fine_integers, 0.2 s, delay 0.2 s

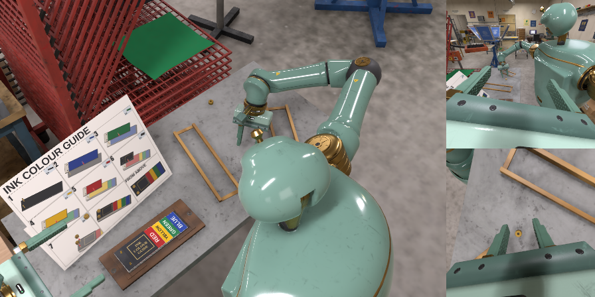R 329 -401 65, -4 34 -94, 99 15 1, 46. L 387 228 439, -35 -93 -7, -90 36 -23, 110. Base. Camera 8 410 1201, 27 -54 -80, -89 -45 0
32875,-40143,6548,-18622,-21767,-3465,4564,38680,22815,43895,8248,-15540,10854,11000,0,0,0

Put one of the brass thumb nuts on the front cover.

31867,-43017,4209,-19004,-22569,-2455,4564,38732,22836,43872,8248,-15544,10851,11000,26,12,-2
